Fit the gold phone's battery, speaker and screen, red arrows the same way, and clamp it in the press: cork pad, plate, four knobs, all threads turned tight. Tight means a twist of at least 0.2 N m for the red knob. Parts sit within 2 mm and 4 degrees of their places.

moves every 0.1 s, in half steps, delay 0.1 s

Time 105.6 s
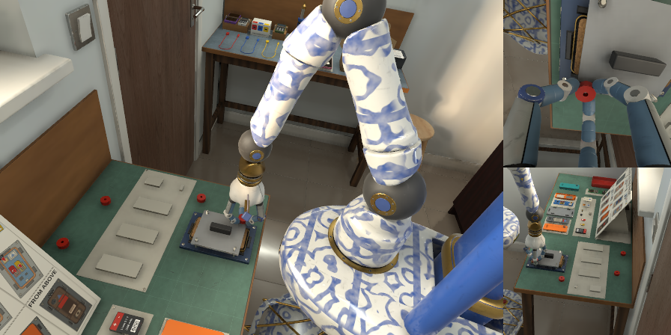C542 R518673387501600501427500568020t500480646i514508646m486511646e545534380

R504500497500606500500
R504500497500604500500
R502500498500604500500e490500479
R502500498500604500500m511487492
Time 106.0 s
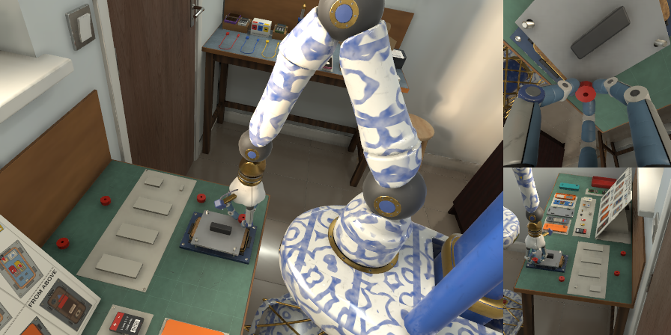C542 R518673387501600501488499599020t500481646i514508646m486511646e543534376

R502500498500604500500
R501500496502604500500
R501500496502604500500
R500500498500604500500
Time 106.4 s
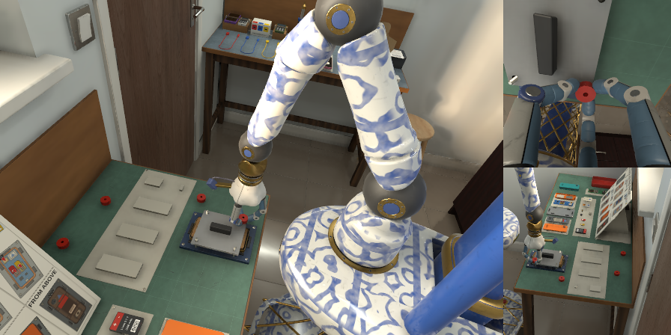C542 R519673386501600501569498572020t500481646i514509646m486511646e540534370

R500500498500604502500e491502483
R500500498500604502500
R498500498500606502500
R498500498500598500500i489492493
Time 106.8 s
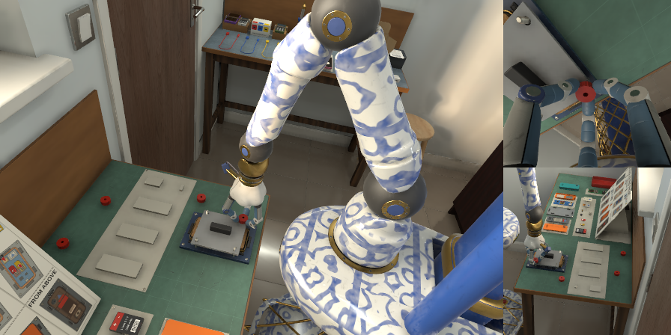C542 R519673386501600501600499501020t500481646i514509646m485511646e538534366

R498500498500560500500
hold
R498500500502502500500
hold
